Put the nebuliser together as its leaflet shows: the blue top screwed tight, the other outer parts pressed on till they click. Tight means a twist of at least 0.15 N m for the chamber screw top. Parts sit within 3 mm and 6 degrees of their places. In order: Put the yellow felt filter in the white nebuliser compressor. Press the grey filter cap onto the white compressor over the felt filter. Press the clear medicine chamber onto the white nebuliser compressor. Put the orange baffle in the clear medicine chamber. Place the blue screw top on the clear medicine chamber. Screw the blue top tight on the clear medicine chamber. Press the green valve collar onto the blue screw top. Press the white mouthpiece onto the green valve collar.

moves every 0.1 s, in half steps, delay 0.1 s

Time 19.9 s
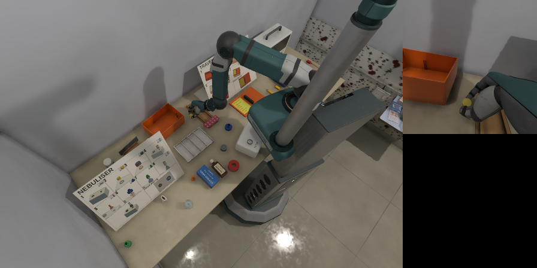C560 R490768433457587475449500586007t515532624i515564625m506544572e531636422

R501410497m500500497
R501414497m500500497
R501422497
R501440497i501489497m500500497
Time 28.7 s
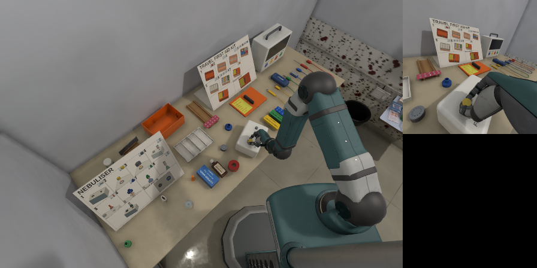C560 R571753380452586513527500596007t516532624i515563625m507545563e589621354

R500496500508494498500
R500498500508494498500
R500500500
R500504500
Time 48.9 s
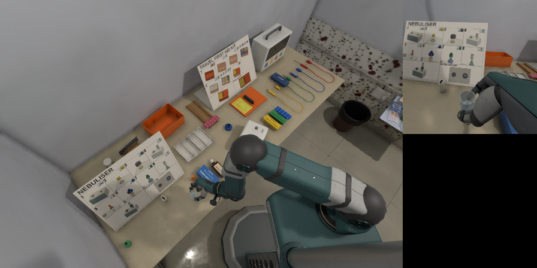C560 R498758313447579469450500587018t515523624i515567625m506544568e536632306

R569478584500526500500
R570480586500526500500m500500497
R572478585500528500500
R573476584500528500500
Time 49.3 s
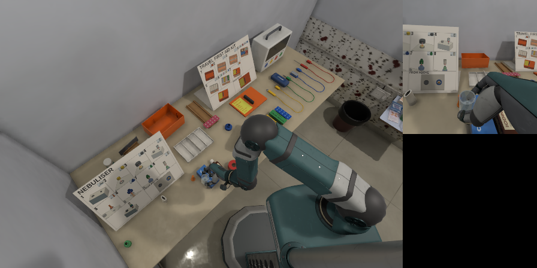C560 R511753330442579479467500594018t515523624i515567625m507544565e543627319

R572474582500528500500m500501498
R574474581500528500500
R575474583500528500500
R575476583500528500500
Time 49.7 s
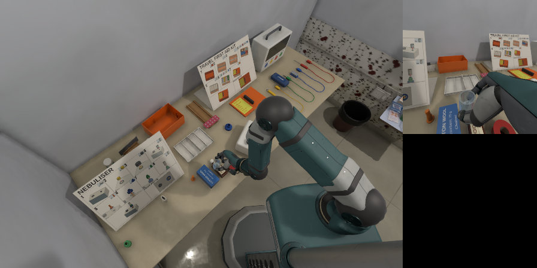C560 R526748347439578491487501599018t515523624i515567625m507544563e554622331

R575476583500528500500
R575478583500528500500
R575478583502528499500
R577480582502528499500
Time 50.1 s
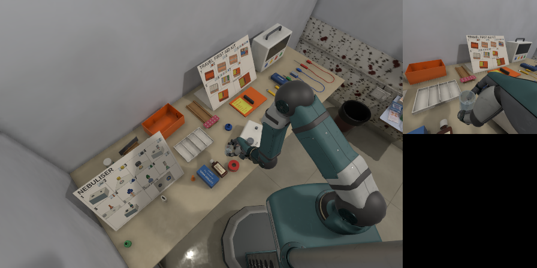C560 R541743364438578504507501600018t515523624i515567625m507545563e567617340

R579480581500526500500
R580482579500526500500
R580484579500526500500
R583484577500526500500
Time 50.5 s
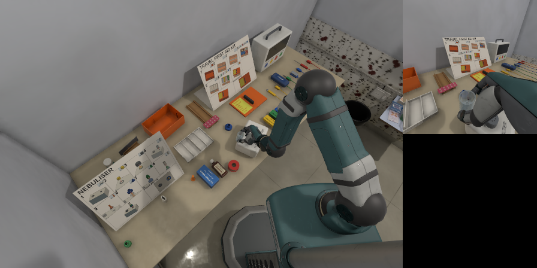C560 R556739381440578516526501597018t515523624i515567625m507545563e581612346

R585484576502524499500
R586488573501524497500
R585496572499522498500
R577506564500520500500
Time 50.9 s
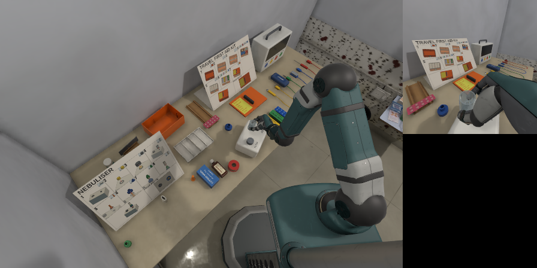C560 R573737397444579526542501591018t515523624i515567625m507545563e593610349

R560518548500516500500
R543524532500510500500
R526524516t501516496i503485496
R513522507502502499500t500511498i502490498
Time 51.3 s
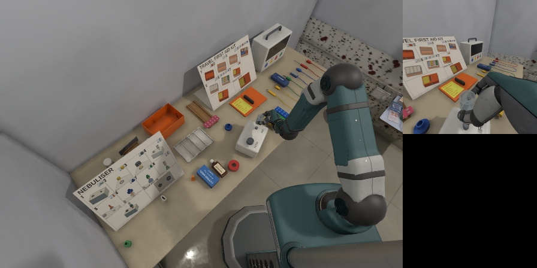C560 R584740406446578531551501586018t515523624i515567625m507545563e601613352

Rt500508499i502493499
Rt500507499
Ri501492498
hold
